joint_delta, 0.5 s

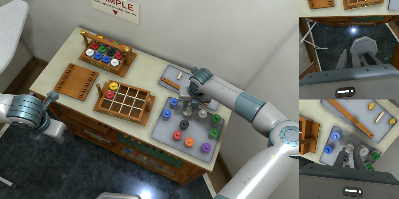R joints 107 47 -120 99 -81 72 -133, 620 -321 89, 0 0 -100, 0 -100 0, 30. L joints 111 45 -87 137 -68 91 -100, 392 179 248, 0 0 -100, -23 -97 0, 17. Torso joints 658. Base. Camera 175 -137 1087, 43 0 -90, 7 -100 3

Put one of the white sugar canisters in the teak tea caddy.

R490495485497493478501500 L499500499501499499501500 T501 B500500500
